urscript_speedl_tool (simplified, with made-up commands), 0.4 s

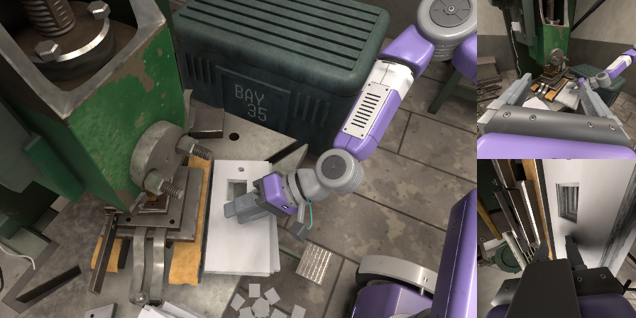R -12 636 287, -82 57 -9, 57 82 6, 35. L 44 368 -70, -44 7 90, 89 14 42, 94. Camera 702, -1 84 55, 100 1 0

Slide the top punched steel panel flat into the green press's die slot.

right: speedl(in_tool([-0.010, 0.038, -0.053, 0.00, 0.00, 0.00]), a=5)
right: rq_move(158)
left: speedl(in_tool([0.000, 0.000, 0.000, 0.00, 0.00, 0.00]), a=5)
left: rq_move(0)
